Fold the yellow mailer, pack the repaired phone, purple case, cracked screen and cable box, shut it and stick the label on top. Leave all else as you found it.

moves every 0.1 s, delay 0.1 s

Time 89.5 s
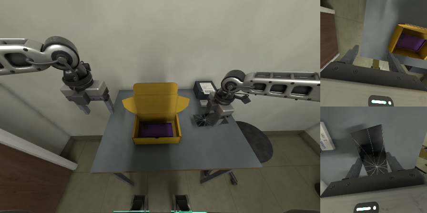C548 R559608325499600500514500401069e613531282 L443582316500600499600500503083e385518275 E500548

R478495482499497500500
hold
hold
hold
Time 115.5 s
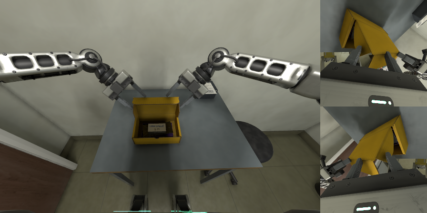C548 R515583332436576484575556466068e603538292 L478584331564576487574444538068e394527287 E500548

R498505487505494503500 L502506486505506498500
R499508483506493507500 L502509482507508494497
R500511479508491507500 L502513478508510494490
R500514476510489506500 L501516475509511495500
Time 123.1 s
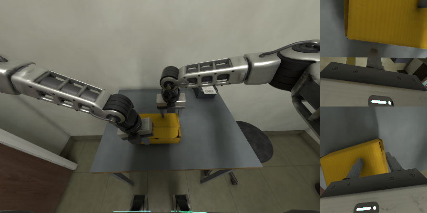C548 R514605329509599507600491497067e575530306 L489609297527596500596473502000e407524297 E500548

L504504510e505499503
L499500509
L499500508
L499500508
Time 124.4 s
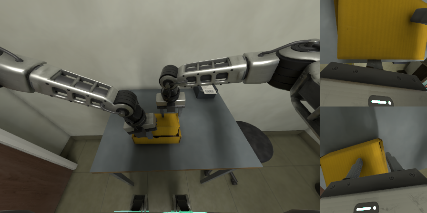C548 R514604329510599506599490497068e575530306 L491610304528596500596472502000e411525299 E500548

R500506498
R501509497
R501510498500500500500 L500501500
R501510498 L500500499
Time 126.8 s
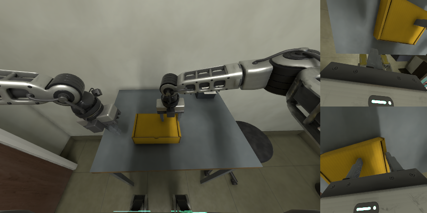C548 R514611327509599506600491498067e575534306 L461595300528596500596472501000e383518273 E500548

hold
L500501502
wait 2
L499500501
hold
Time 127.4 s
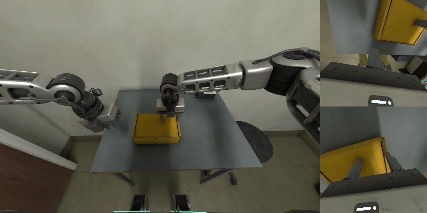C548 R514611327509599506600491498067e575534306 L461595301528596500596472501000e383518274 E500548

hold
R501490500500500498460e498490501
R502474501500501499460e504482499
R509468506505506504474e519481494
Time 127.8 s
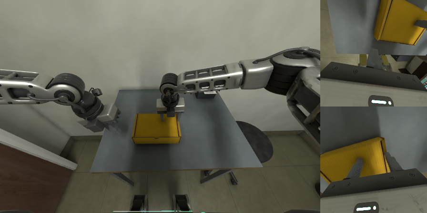C548 R514609327509599505600491498050e575532306 L461595301528596500596472501000e383518273 E500548

R518474511510512510500
R526484516514517515500 L501500500
R530489520516521518500
R533491521517522519500
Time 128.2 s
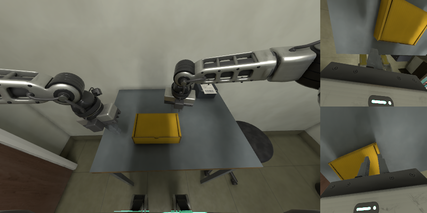C548 R519598331501599515599502485024e589526301 L461594301528596500596472501000e383518273 E500548

R534492521518522519500
R534493521518522519500
R535494521518522519500
R537497522518522519500
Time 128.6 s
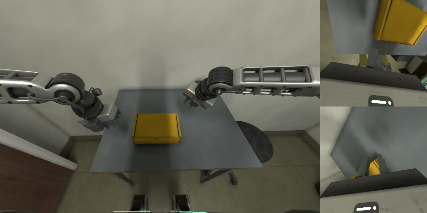C548 R534595340483589543584536459024e610531286 L461594301528596500596472501000e383518273 E500548

R537500522517521518500
R527501516512514512500
R516501509507508506500
R510501506504505504500
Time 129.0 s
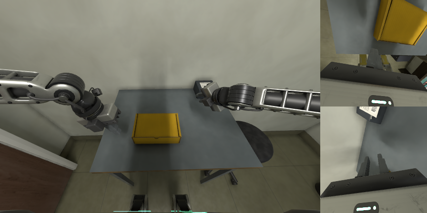C548 R550594349479568571553569450024e620538272 L461594301528596500596472501000e383518273 E500548

R509502505504504504500
R509502505504505503500
R509502505503505503500
R509502505503504504500
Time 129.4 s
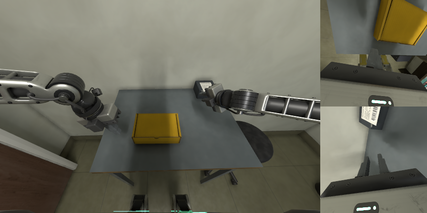C548 R554594352481562576545575451024e621540269 L461595301528596500596472501000e383518273 E500548

R507502504504503504500e502508493
R505501504504504504500e501524488
R508501505504505504500e500534483
R506501505504503503500e497539481
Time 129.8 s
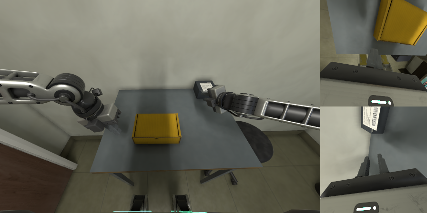C548 R557595354482556580538580453024e622546266 L461595301528596500596472501000e383518273 E500548

R505500505504503503500e492542481
R510502504503504503500e489544478
R510502505503504503500e485543479
R509501505503504504500e481542480
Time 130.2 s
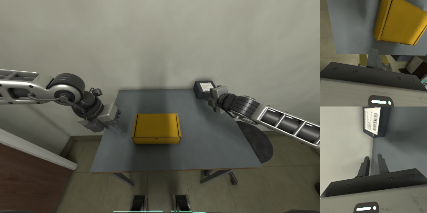C548 R561596356483552584531584455024e619564257 L461595301528596500596472501000e383518273 E500548

R512502504503505504500e478539479
R512502504504505503500e477534482
R510501504504505503500e476530485
R509502504503505503500e475528487
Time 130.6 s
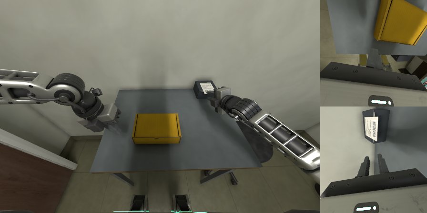C548 R565597357486547587524587457024e610580249 L461595301528596500596472501000e383518273 E500548

R509502504503504503500e475524490
R509502504503504503500e476521491
R513503506505506506500e465526490
R524505512510511510500e447532489
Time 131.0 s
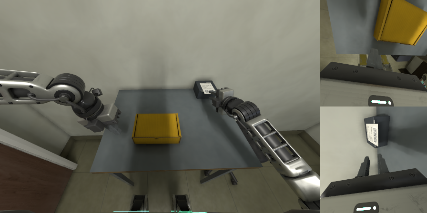C548 R569597359490542590517590460024e600591244 L461595301528596500596472501000e383518273 E500548

R527507511510513510500e449526493
R515505505e473512498
R504501501501502501500
hold
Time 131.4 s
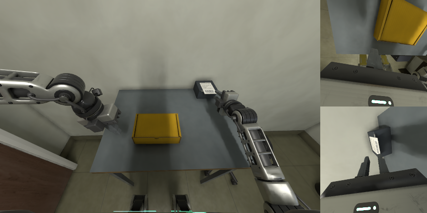C548 R578600363498532595501595468024e582601241 L461595301528596500596472501000e384518273 E500548

hold
hold
hold
R500508508506500500500e489503501
R500517516512499500500e482505504
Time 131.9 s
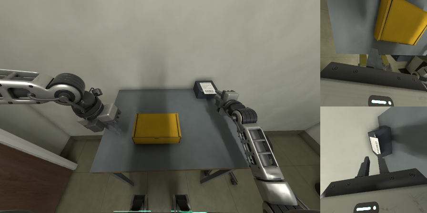C548 R578600363498530595501595470024e582601241 L461595301528596500596472501000e383518273 E500548

R500521520514499500500e487503507
R501519520514500501500e499499512
R501514519509500501500e503497516
R501508518504500500500e502496518
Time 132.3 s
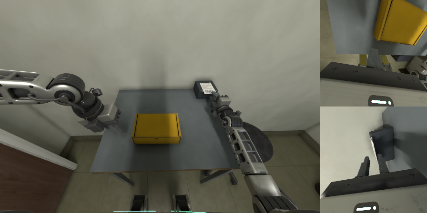C548 R578609372497511599500599489024e578602244 L461595301528596500596472501000e383518273 E500548

R500503520e501495520
R500502519e500495520
R500501512
hold
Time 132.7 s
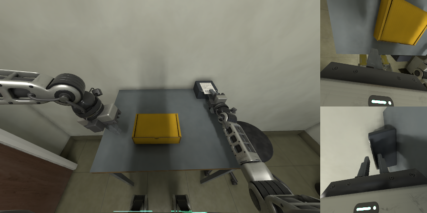C548 R578610380497509600500600491024e578600253 L461595301528596500596472501000e383518273 E500548

hold
hold
R500500500500500500476
hold
hold
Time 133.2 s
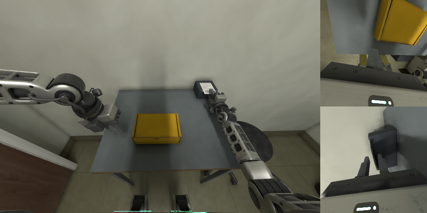C548 R578610380497509600500600491022e578599254 L461595301528596500596472501000e383518273 E500548

hold
hold
hold
R500502498 L500500501500498500500
R500500488 L502500504499491501500
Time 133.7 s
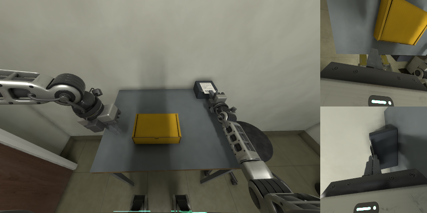C548 R578610380497508600500600492000e578599254 L461595301528596500596472501000e384519273 E500548

R500497477 L505501508498484502500
R501489469 L505501508498480503500
R500481471 L505501509498479503500
R496477469 L505501510497480502500e512492512
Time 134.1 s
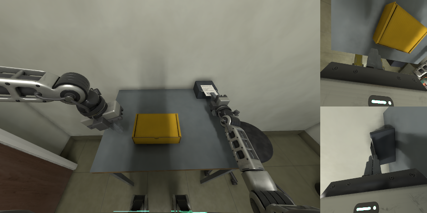C548 R578608372497509600500600491000e576602246 L462595303525597503594475522000e386518277 E500548

R493475467500498500500 L505501510497480502500e512493512
R486481472500489500500e524494474 L504500509498480502500
R479489479501479500500e559479482 L504501508498481502500
R480496486501480500500e564473491 L504501506498486502500
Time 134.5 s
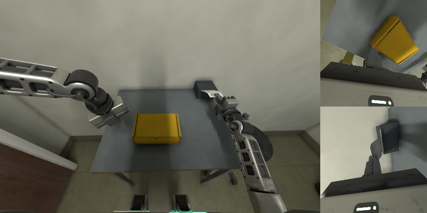C548 R575598359491509599501600491000e577603233 L465596308520598506584480550000e391515282 E500548

R485499490500486500500e550474499 L503501504499490502500
R486499492500488500500e541475502 L501500504500492501500
R487498492500489500500e535475505 L501500504500493500500
R489500492499490500500e522483503 L502500503499494500500
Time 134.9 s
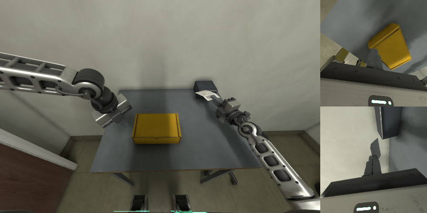C548 R567596353466508594503600492000e599592231 L466596310516598507574483565000e394514284 E500548

R488500491499489500500e502499499 L502500503499493501500
R478498486500482500500e488510497 L503501505498488502500
R469496479501474500500 L504501508498483502500
R465495474501470500500 L505501509498480502500
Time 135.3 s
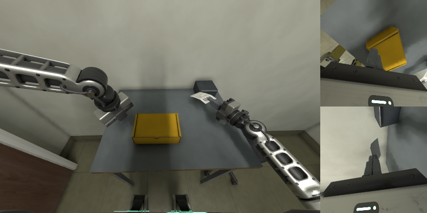C548 R561596349449510585505600492000e602590231 L467596312514599507565485575000e396513287 E500548

R465495473500470500500 L505501508498480502500
R466496472500470500500 L504501508497480503500
R467497472500469500500 L504501508497479503500
R467497472500469500500 L505501509498479502500
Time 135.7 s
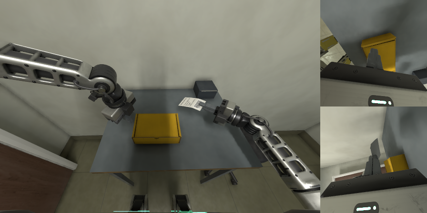C548 R545594337417509554508600496000e602590236 L469596315508599507540490591000e402513291 E500548

R468497471499470500500e494501527 L505501509498480502500
R471497472499472500500e489504526 L505501508497480502500
R475497476500475500500e487504525 L505501508498481502500
R485498485500484500500e491502516 L503501505499488502500
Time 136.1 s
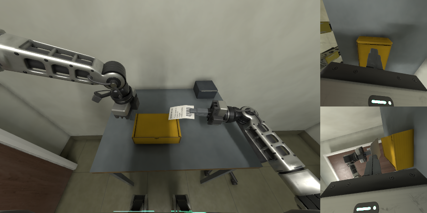C548 R532593325401509513508600499000e599591247 L471597319503600505510495599000e407513295 E500548

hold
L500500500500499500500
hold
R499501500
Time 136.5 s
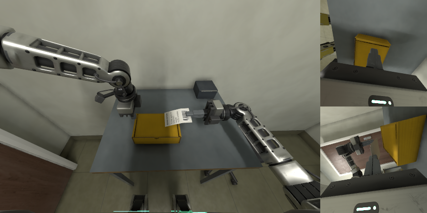C548 R528592321400508499508600500000e597591251 L472597320500600504499496600000e410512296 E500548

R487504500 L507501500
R473507500 L515503499
R465509500 L520506499e520501510
R462510500 L521508500e521501510
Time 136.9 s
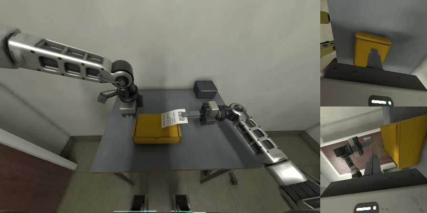C548 R522594321400508499509600500000e594593251 L475598320501600504498496600000e412513298 E500548

R467512500500500499500 L519511501
R476514500e482508502 L516513500
R486516500501500499500e471513496 L513513500
R494517501e446521490 L510512500
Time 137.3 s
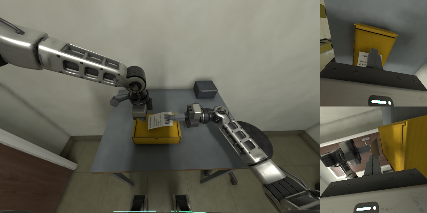C548 R509598321400509498509600500000e586597253 L482602320500600504498496600000e421515302 E500548

R498515500500500499500e442519490 L507514500
R499510498e468509495 L503519500
R500503499499500499500e492501499 L501519500
L500513500
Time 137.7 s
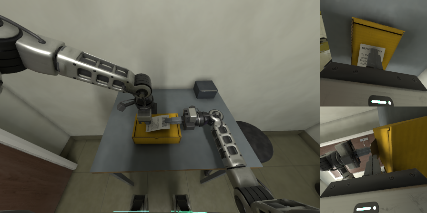C548 R506605320401510498510599500000e567603249 L486609320500600504498496600000e425519304 E500548

L499508500
hold
hold
R500500501
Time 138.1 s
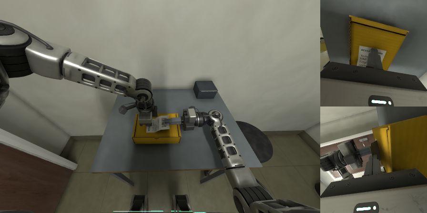C548 R506605321401511499511599500000e567603250 L487612321501600504499496600000e425521305 E500548

hold
hold
hold
R500500500500500500524
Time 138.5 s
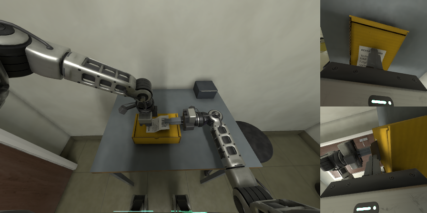C548 R506605321401511498511599500000e567603250 L487612321501600504499496600000e425521305 E500548

hold
R500501501
R500501501499500500500
R505500501498500500500
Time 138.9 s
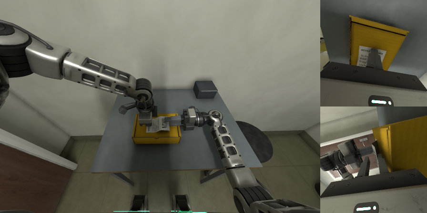C548 R506605321401511498511599501024e567603250 L487612321501600504499496600000e425521305 E500548

R516499501496500499500
R525499501495501499500
R527499501495501499500
R522502500495500498500
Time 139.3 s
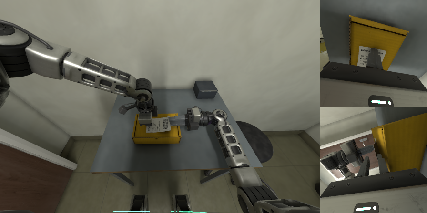C548 R512605321401512499512599496024e571602250 L487612321501600504499496600000e426521305 E500548

R515506501
R509508501500500499500
hold
hold
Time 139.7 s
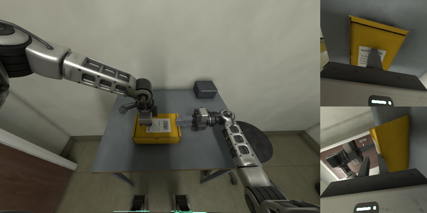C548 R519606321401513498513599492023e575602250 L487612321501600504499496600000e426521305 E500548

hold
L505504500
L515503500
L526502500
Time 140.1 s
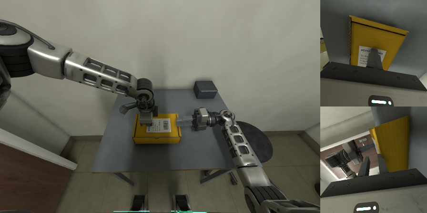C548 R519606321401513498513599492023e575602250 L488612321500600504498496600000e427521305 E500548

R502504501 L533501500
L533501501
L532501501
L532501501
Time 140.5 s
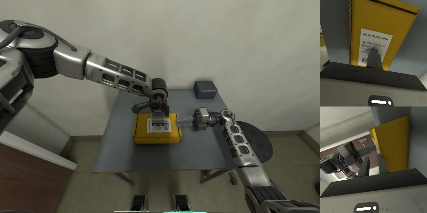C548 R519606321401513498513599492023e575602250 L498612321500600504498496600000e436523307 E500548

L527501501
L518501500
hold
hold
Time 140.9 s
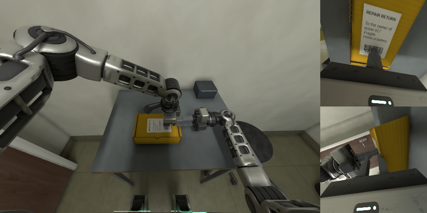C548 R519606321401513498513599492023e575602250 L510612321500600504499496600000e446525308 E500548

hold
L500501501500500500540
hold
hold
hold
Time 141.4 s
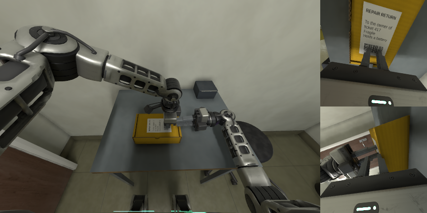C548 R519606321401513498513599492023e575602250 L510612321500600504499496600018e446525308 E500548

L495502499
L486502499
L475502500
L468502501
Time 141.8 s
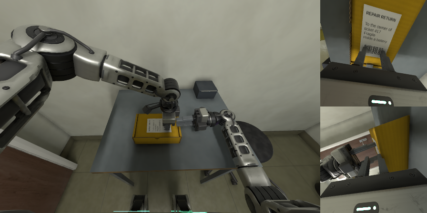C548 R519606321401513498513599492023e575602250 L508612321501600504498496600040e444525308 E500548

L466502501
L465502501
L466502500
L468502500
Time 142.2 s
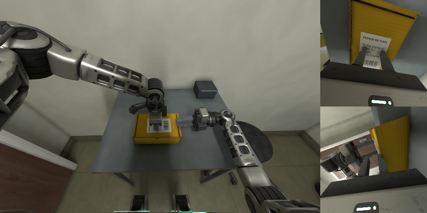C548 R519606321401513498513599492023e575602250 L494612321501600504498496600040e431523306 E500548

L474502501
L485502501
hold
hold
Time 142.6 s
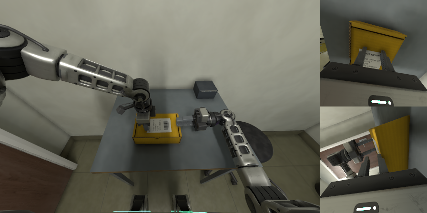C548 R519606321401513498513599492023e575602250 L485612320501600504498496600040e423522304 E500548

R501495501499501499537 L497491500500500501530
R502487501e500500499 L495480500500501500500
R508484501500504498500 L489475499501507498500
R516491502499508497500 L479479497501514497500
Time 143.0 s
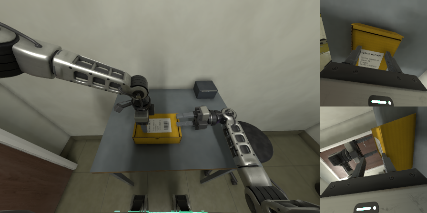C548 R519602321401512498512599492059e575601250 L483608320501600504499496600070e421519303 E500548

R523487504499512497500 L469478495500520495500
R528486505499516497500 L462476493500523494500
R532487506500518497500 L459475492501524494500
R533487506500518497500e506500479 L460476492501523494500e456497461
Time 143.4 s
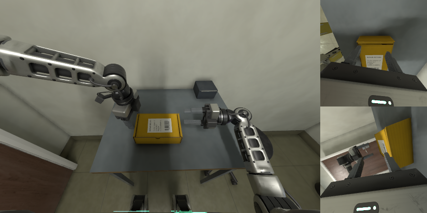C548 R529597322403517515515598488060e579601243 L470597318509600503525494597070e403515293 E500548

R530488505499516498500 L466480494500521495500
R524491504499513499500 L473484495500517497500
R513496503500507499500 L485491497500509498500
R504499501
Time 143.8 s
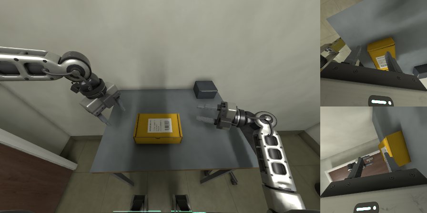C548 R542592325410521538515597483060e582601235 L455588315517598501553490584070e387515277 E500548

hold
hold
hold
hold
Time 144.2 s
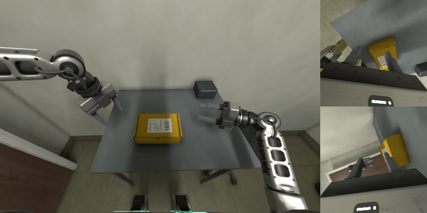C548 R543592325411521540516597483060e582601235 L454588315518598500555490583070e386516276 E500548

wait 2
L500500499
hold
L499500500
L500500500500501500500
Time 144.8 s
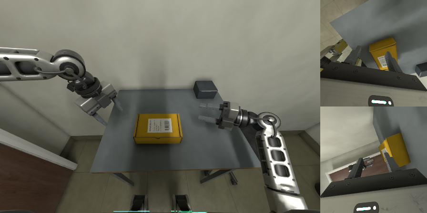C548 R543592325411521540516597484060e582601235 L454588314518598500555490583070e386516276 E500548

L500500500
hold
hold
hold
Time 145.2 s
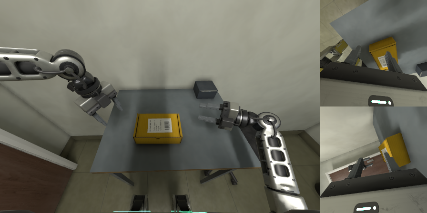C548 R543592325411521540516597484060e582601235 L454588314518598500555490583070e386516276 E500548

hold
hold
hold
hold
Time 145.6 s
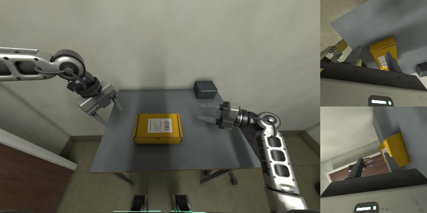C548 R543592325411521540516597484060e582601235 L454588314518598500555490583070e386516276 E500548

hold
hold
hold
hold
